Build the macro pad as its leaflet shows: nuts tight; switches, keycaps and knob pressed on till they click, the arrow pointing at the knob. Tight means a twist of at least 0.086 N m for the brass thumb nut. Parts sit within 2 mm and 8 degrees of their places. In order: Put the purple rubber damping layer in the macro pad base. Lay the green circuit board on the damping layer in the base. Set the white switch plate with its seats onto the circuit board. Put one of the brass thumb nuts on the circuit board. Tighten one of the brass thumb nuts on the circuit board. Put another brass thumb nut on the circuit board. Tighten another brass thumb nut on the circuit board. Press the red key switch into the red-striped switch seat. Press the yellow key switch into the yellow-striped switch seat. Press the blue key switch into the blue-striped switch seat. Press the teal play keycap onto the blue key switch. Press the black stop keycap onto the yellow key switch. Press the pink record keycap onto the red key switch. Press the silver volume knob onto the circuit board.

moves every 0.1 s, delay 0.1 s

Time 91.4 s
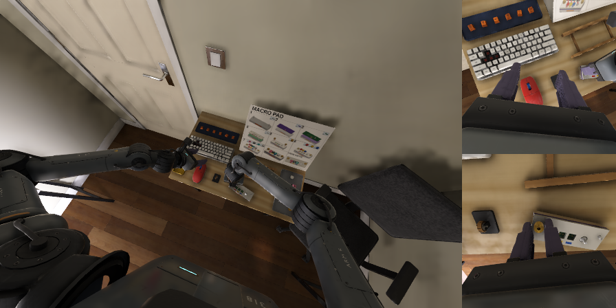C569 R504718291500600500599500490022e559623250 L464680316546581537563500423060e363593274

R500500500500444500500
R500499500499444500500
R501499500499444500500
R500500500500444500500
R499501500500444500500
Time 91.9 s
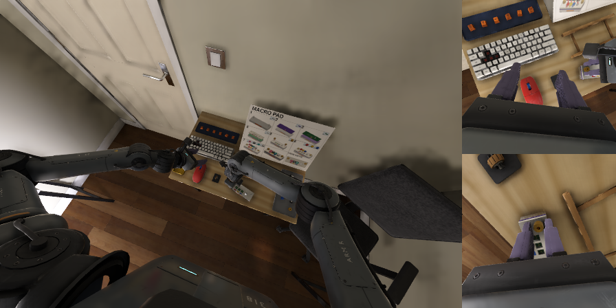C569 R504718291500600500555500584022e559614257 L464680316545581537563500423060e363593274

R500505500500444500500
R500508500500449500500
R500507500499468500500
R499502500500488500500
R500500500500498500500
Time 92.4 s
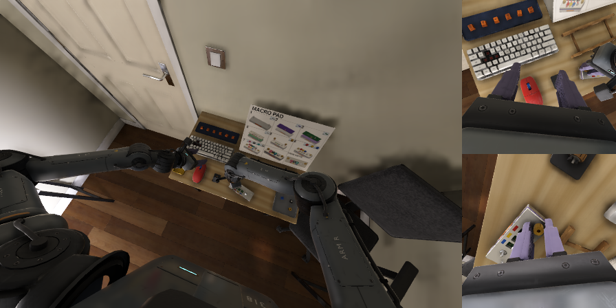C569 R504721291500600500467500594022e555607261 L464680316545581537563500423060e363593274

hold
hold
hold
R499497499
R498494499500500501478
